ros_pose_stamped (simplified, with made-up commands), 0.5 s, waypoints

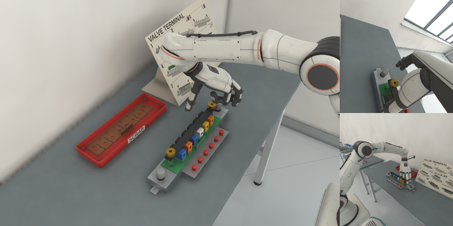R 623 -166 929, 0 0 -100, -73 -68 0, 136, tips 21 -15 175, 34 148 177, 9 149 178, -14 57 94, -30 55 85. Base. Camera 306 631 1695, 38 -61 -69, -86 -51 -1
pose: {position: {x: 0.6227, y: -0.1656, z: 0.9286}, orientation: {x: 0.917, y: -0.399, z: 0.002, w: 0.001}}
gripper: {position: 0.1363}
thumb: {thumb_x: 0.0210, thumb_y: -0.0154, thumb_z: 0.1753}
index: {index_x: 0.0336, index_y: 0.1485, index_z: 0.1769}
middle: {middle_x: 0.0091, middle_y: 0.1490, middle_z: 0.1780}
ring: {ring_x: -0.0138, ring_y: 0.0574, ring_z: 0.0938}
little: {little_x: -0.0301, little_y: 0.0551, little_z: 0.0847}
base: {forward: 0.0000, left: 0.0000, turn_left: 0.000}

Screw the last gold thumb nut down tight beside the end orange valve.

pose: {position: {x: 0.6158, y: -0.1639, z: 0.9536}, orientation: {x: 0.989, y: -0.148, z: 0.003, w: -0.001}}
thumb: {thumb_x: 0.0210, thumb_y: -0.0155, thumb_z: 0.1756}
index: {index_x: 0.0336, index_y: 0.1481, index_z: 0.1769}
middle: {middle_x: 0.0090, middle_y: 0.1489, middle_z: 0.1779}
ring: {ring_x: -0.0146, ring_y: 0.0576, ring_z: 0.0931}
little: {little_x: -0.0298, little_y: 0.0555, little_z: 0.0844}
base: {forward: -0.0003, left: 0.0003, turn_left: 0.001}
